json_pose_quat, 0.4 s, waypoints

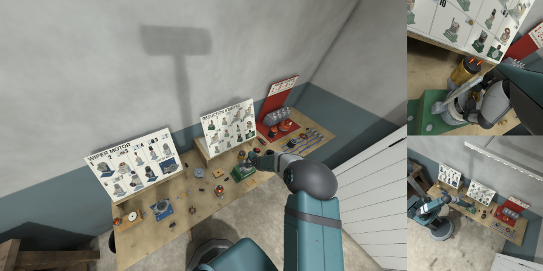R 449 493 149, 1 2 -100, 64 77 2, 10, tips 18 29 107, 18 63 108, 6 45 63. Base. Head 62 50. Camera -24 241 961, 30 57 -77, 88 -47 0
{"arm": {"position": [0.449, 0.493, 0.149], "rotation": [0.001, 0.342, 0.940, 0.009], "gripper": 0.010, "thumb": [0.018, 0.029, 0.107], "index": [0.018, 0.063, 0.108], "middle": [0.006, 0.045, 0.063]}, "base": [0.000, 0.000, 0.000], "head": [1.081, 0.871]}

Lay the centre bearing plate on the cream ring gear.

{"arm": {"position": [0.448, 0.493, 0.136], "gripper": 0.000, "thumb": [0.018, 0.033, 0.105], "index": [0.019, 0.058, 0.105]}}
